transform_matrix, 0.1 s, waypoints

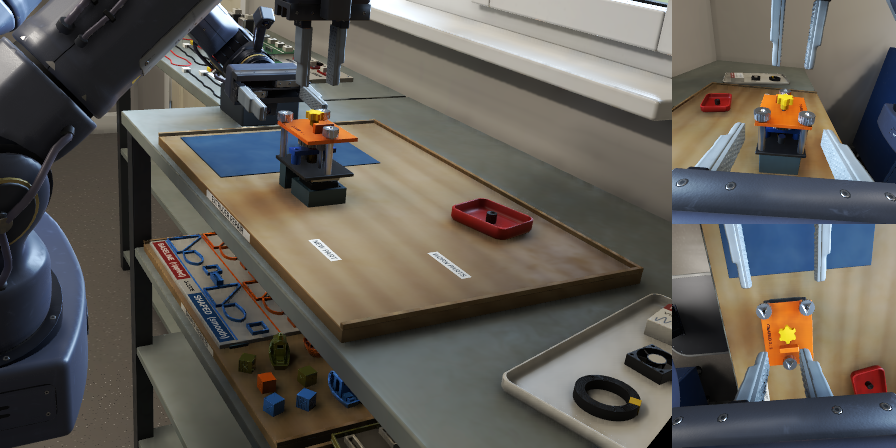R 504 69 179, 0 0 -100, 100 0 0, 32. L 510 156 111, 0 -99 -14, -100 0 0, 82. Camera 37 -844 405, 45 80 -39, 88 -46 8
right matrix: 0.004 1.000 0.001 0.504 1.000 -0.004 0.002 0.069 0.002 0.001 -1.000 0.179; gripper: 0.032
left matrix: 0.002 -1.000 -0.004 0.510 -0.141 0.004 -0.990 0.156 0.990 0.002 -0.141 0.111; gripper: 0.082

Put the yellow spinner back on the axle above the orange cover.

right matrix: 0.008 1.000 -0.005 0.485 1.000 -0.008 0.000 0.021 0.000 -0.005 -1.000 0.216
left matrix: -0.001 -1.000 -0.010 0.509 -0.137 0.010 -0.990 0.185 0.991 0.001 -0.137 0.170
